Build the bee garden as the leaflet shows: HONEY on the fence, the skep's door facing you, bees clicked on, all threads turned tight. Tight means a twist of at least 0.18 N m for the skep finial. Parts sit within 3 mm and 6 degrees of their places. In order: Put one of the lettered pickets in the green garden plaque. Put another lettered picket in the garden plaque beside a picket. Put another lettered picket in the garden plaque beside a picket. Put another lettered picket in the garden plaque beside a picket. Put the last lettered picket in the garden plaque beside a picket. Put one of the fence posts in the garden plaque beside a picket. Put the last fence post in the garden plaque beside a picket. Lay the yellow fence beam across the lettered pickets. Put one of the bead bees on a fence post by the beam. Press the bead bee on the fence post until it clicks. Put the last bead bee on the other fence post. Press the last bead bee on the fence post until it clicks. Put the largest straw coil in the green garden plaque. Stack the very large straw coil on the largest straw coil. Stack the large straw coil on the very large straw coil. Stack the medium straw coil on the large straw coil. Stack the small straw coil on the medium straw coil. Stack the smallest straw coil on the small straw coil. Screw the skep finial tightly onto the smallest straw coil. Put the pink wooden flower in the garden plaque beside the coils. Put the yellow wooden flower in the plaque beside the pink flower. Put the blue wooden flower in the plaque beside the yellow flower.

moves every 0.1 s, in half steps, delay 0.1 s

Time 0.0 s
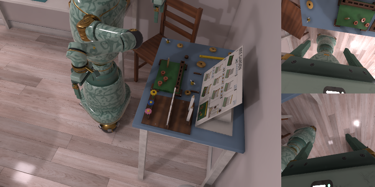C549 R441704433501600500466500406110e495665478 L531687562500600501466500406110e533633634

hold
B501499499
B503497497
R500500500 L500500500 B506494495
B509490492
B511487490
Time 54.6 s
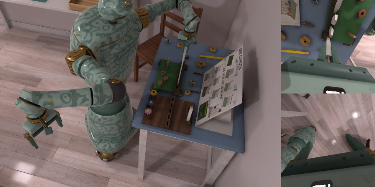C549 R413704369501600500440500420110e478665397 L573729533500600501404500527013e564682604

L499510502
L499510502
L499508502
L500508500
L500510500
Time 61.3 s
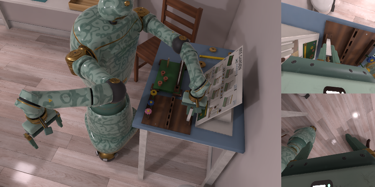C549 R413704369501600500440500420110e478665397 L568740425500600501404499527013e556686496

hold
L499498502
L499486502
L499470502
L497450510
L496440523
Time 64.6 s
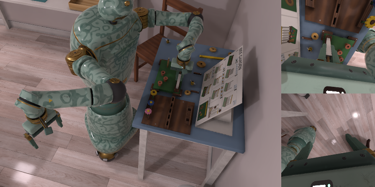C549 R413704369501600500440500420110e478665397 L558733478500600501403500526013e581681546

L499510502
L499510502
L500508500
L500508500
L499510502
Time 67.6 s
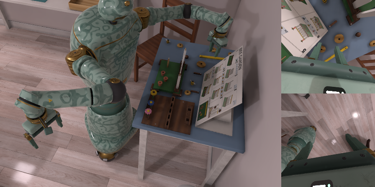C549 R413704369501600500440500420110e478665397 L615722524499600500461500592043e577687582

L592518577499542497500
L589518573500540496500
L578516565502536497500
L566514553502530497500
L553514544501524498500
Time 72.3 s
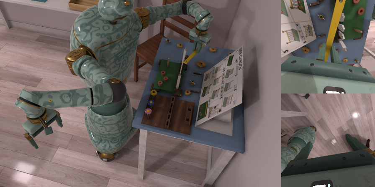C549 R413704369501600499440500420110e478666397 L583715517501600501419500558017e575682585

L428484452499460502500
L448508466499472502500
L466530479499480502500
L482534487
L491524495499496502500
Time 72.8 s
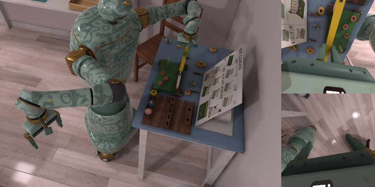C549 R413704369501600500440500420110e478666397 L566715506501600501404500528017e578676575

L497512498
hold
hold
hold
L499500502
L499502502
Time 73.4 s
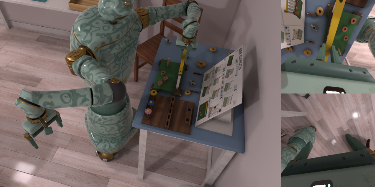C549 R413704369501600500440500420110e478665397 L565718505500600501404500526017e579678574

L500504500
L500508500
L500508500
L499508502
L499508502
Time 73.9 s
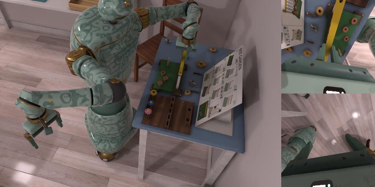C549 R413704369501600500440500420110e478665397 L565720505500600501404499526017e579679574

L500508500
L500508500
L499508502
L499510502
L500510500
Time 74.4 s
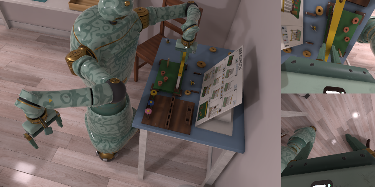C549 R413704369501600500440500420110e478665397 L566723506500600501404500526017e579681575

L498506499
hold
hold
hold
L499500502500500500517
hold
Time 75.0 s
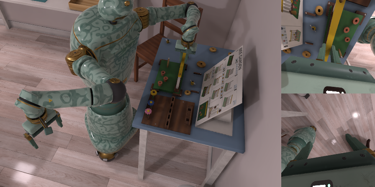C549 R413704369501600500440500420110e478665397 L565724505500600501404500526017e579682575

hold
L500500500
L500490500
L499474502
L500460512500492500500
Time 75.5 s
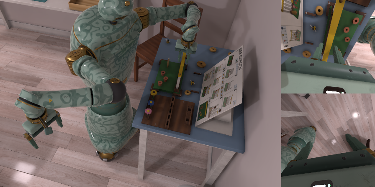C549 R413704369501600500440500420110e478665397 L566723505500600501404500526034e579681575

L503450527500478500503
L506458547500462500505
L507480568500448500500
L509498581500436500503
L509504586502430501500
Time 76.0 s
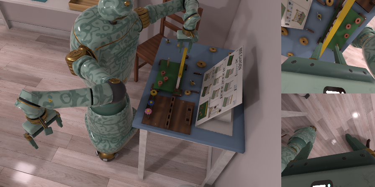C549 R413704369501600500440500420110e478665397 L567714518500600500400500493042e574675585

L508506580502436501500
L507506568502446501500
L505504551502460501500
L505502532503474499500
L502500517501486498503
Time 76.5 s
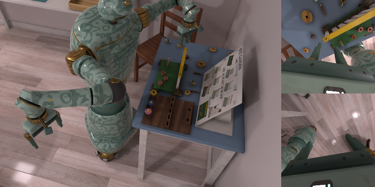C549 R413704369501600500440500420110e478665397 L569715536499600500416500445042e563678604

hold
hold
hold
hold
hold
B496502500
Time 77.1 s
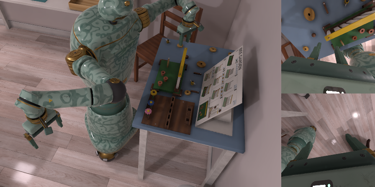C549 R413704369501600500440500420110e478665397 L569715537500600501419500442045e562679606

B485506500
B472511500
B464515500
B463516500
B469513500
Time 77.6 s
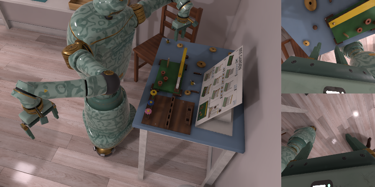C549 R406704382501600499440500420110e472665407 L562715549500600501419500442045e556679616

B482507500
hold
hold
hold
hold
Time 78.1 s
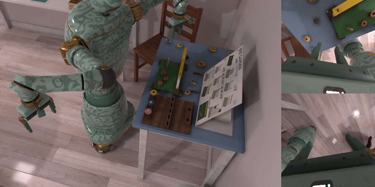C549 R403704387501600500440500420110e467666415 L559715555500600501419500442045e551679624

hold
hold
hold
hold
hold
L498506515500498500500
